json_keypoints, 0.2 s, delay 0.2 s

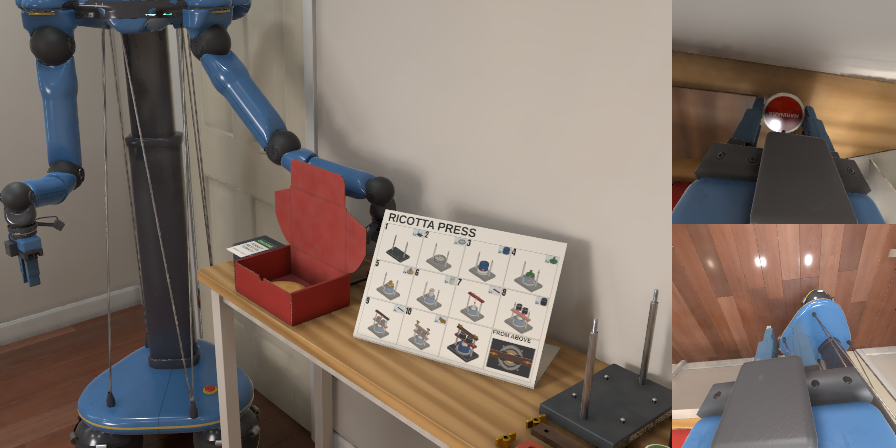R 426 -243 38, 0 1 -100, -77 -64 0, 26. L 409 700 42, -13 20 -97, 84 54 0, 56. Base. Camera 2238 450 841, -94 5 -35, 5 100 -1
{"right": {"points": [425.9, -243.2, 158.2, 443.3, -227.9, 38.3, 408.4, -257.3, 38.1]}, "left": {"points": [424.4, 675.8, 158.3, 440.4, 720.4, 41.7, 376.6, 679.5, 41.9]}, "base": [0.0, 0.0, 0.000]}

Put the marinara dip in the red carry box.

{"right": {"points": [425.0, -242.9, 204.1, 442.6, -227.8, 84.2, 407.6, -257.1, 84.1]}, "left": {"points": [423.4, 675.1, 205.1, 437.8, 718.5, 88.6, 378.0, 680.3, 88.6]}}
